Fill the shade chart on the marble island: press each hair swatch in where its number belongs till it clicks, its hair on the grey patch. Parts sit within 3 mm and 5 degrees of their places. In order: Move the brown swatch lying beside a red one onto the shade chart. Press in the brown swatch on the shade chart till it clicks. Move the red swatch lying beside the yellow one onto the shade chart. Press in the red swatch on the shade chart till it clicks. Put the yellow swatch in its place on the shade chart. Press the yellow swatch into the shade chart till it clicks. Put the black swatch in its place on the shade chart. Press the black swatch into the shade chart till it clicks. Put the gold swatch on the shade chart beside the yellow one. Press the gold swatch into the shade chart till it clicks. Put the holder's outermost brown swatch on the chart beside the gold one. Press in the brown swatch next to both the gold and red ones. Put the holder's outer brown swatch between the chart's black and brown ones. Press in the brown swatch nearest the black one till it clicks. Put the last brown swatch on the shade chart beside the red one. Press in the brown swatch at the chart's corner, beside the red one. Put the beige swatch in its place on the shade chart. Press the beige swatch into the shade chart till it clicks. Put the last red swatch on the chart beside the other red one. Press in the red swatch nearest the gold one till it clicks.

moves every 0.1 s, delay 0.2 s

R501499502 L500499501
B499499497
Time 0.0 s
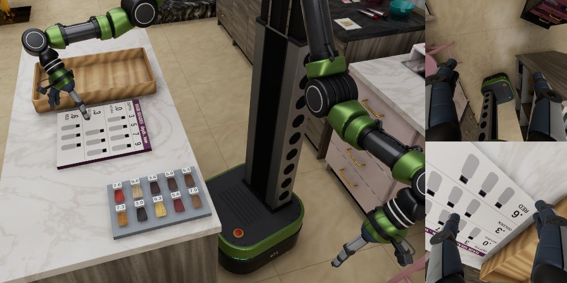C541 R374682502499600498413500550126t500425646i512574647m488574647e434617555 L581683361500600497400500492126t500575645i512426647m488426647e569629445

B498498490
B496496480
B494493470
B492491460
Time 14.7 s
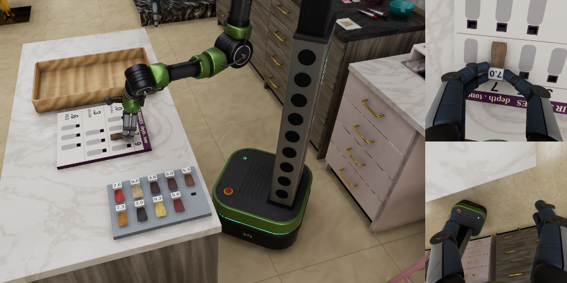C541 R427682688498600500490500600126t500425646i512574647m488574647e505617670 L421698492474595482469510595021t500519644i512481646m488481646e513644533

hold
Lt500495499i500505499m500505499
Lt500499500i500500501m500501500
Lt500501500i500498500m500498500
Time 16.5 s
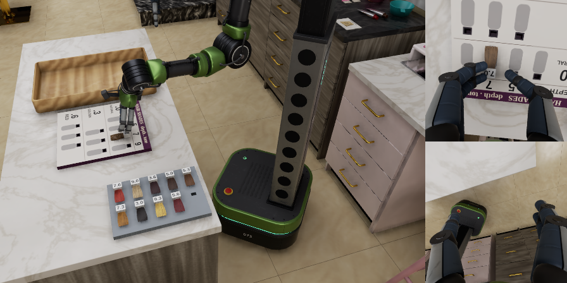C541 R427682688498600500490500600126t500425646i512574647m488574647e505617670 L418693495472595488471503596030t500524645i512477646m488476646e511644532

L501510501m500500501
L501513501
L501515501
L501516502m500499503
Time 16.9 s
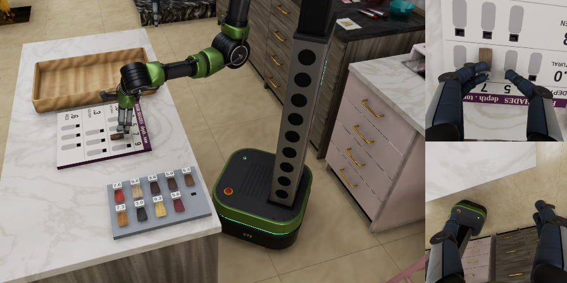C541 R427682688498600500490500600126t500425646i512574647m488574647e505617670 L416694496471595491471500596032t500525645i512476646m488476645e510644531

Lm500498504
Lm500497505
Lm500496506
L502514501m500495507
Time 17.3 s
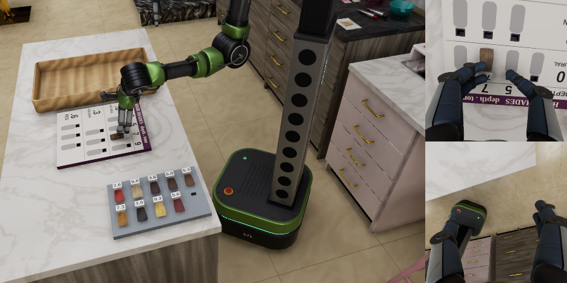C541 R427682688498600500490500600126t500425646i512574647m488574647e504617670 L416695496471595490471501596031t500525645i512476646m488478643e509644531

Lm500493507
L503513501m500492507
L503505501m500490507
L503495501m500493505
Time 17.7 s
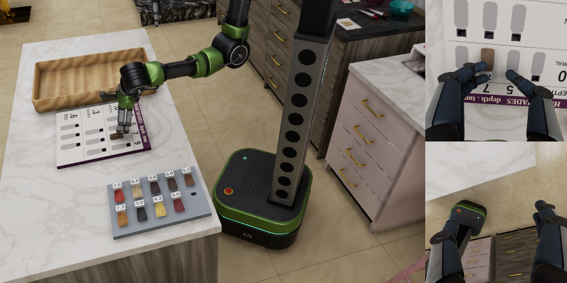C541 R427682688498600500490500600126t500425646i512574647m488574647e504617670 L416695496471595490472502596030t500525645i512476646m488480644e509644531

L504484496502497500500
L507474489501493500500m500493501
L512470480500487501500m500499499
L517473474500482501500m500502498
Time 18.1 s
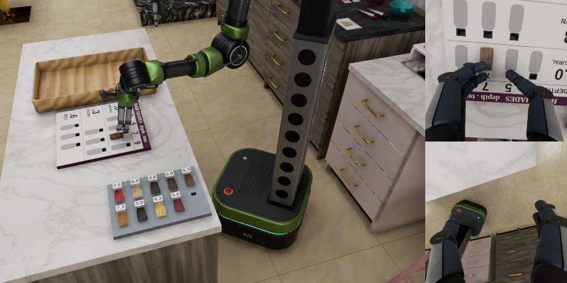C541 R426683688498600500490500600126t500425646i512574647m488574647e504617670 L416693497472596491471501596032t500525645i512476646m488476649e510644531

L519481468500478501500
L520486465500477500500
L521492463500477500500
L522495462500477501500
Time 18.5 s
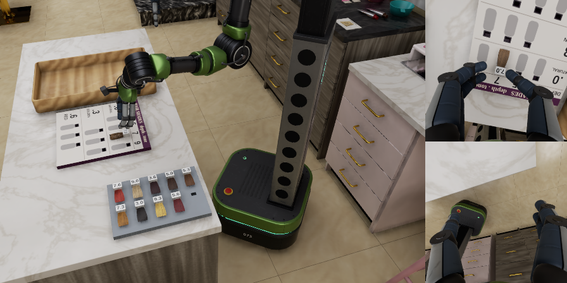C541 R427682688498600500490500600126t500425646i512574647m488574647e505618670 L421684488474595486453500588032t500525645i512476646m488476647e512644532

L523497462501477501500
L524498462501477502500
L525499462501477502500
L525500463501477502500
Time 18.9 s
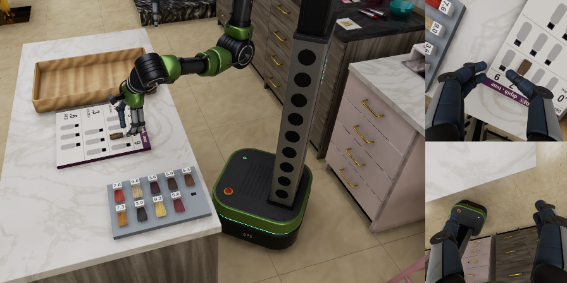C541 R426682688498600500490500600126t500425646i512574647m488574647e505617670 L428682474478595480430499572032t500525645i512476646m488476647e514644532

L525499464501477501500
L525499465500477500500
L526499465500477499500
L526500466499477499500
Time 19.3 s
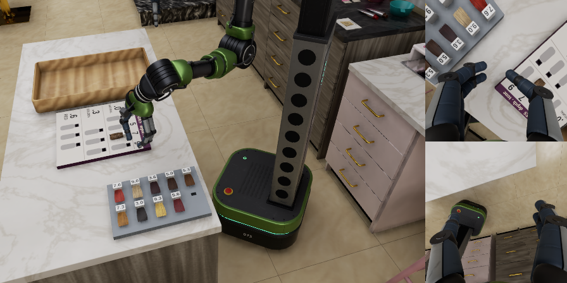C541 R427682688498600500490500600126t500425646i512574647m488574647e505617670 L437682461482596476413496549032t500525645i512476646m488476647e516644531

L526499467499477498500
L526499468499477497500
L526499469499477496500
L526501470499477496500
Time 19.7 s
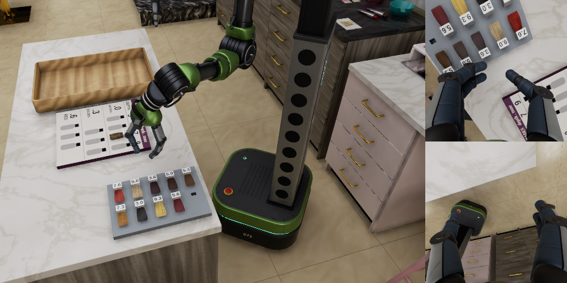C541 R427682688498600500490500600126t500425646i512574647m488574647e504617670 L446682448491596472403497523032t500525645i512476646m488476647e516644530

L526502470499477496500
L527503470499477496500
L527505471499479497500
L526507472499481498500
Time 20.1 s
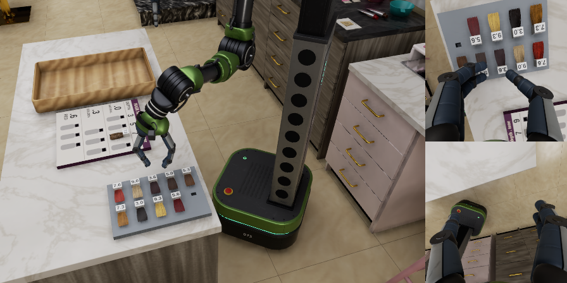C541 R427682688498600500490500600126t500425646i512574647m488574647e504617670 L455682437503596471400502494032t500525645i512476646m488476647e515644527

L524512475500488499500
L522517480500494499500
L516517486
L509515493
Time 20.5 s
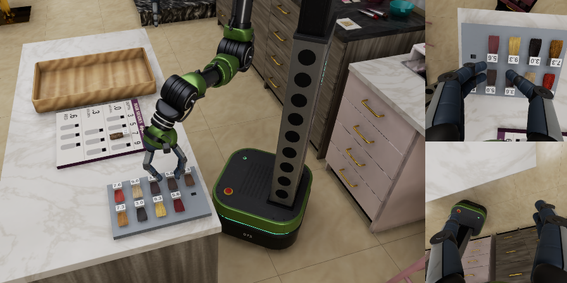C541 R427682688498600500490500600126t500425646i512574647m488574647e504617670 L464685427513595473404505471032t500525645i512476646m488476647e514643522

L504510497
L502507500
hold
L501502501
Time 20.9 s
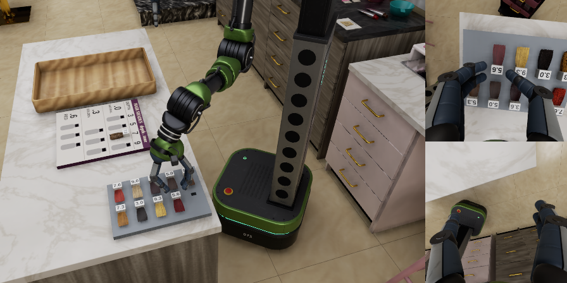C541 R427682688498600500490500600126t500425646i512574647m488574647e504617670 L468691423514595473405505470032t500525645i512476646m488476647e514643521

hold
hold
hold
L501508500
